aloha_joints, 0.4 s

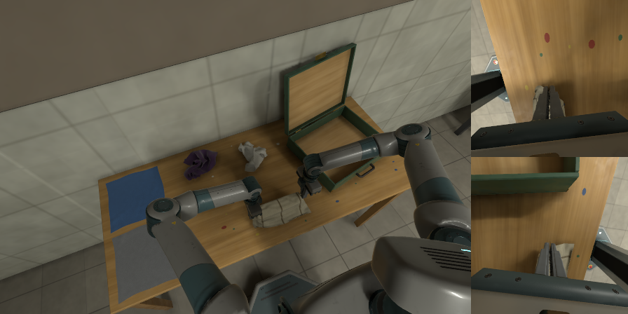R joints 74 41 -109 109 71 -68 -17, 495 -211 50, -7 0 -100, -100 1 7, 4. L joints 74 22 -109 102 74 -70 -5, 495 61 51, -7 0 -100, 100 0 -7, 4. Torso joints 842. Base. Camera 139 231 1168, 52 -16 -84, -36 -93 -4
[1.296, 0.385, -1.896, 1.788, 1.284, -1.230, -0.091, 0.03, 1.294, 0.715, -1.902, 1.901, 1.245, -1.186, -0.289, 0.03, 0.842, 0.000, 0.000, 0.000]

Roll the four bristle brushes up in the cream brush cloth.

[1.325, 0.369, -1.823, 1.654, 1.586, -1.332, -0.289, 0.04, 1.346, 0.677, -1.856, 1.771, 1.558, -1.313, -0.475, 0.04, 0.842, 0.000, 0.000, 0.000]
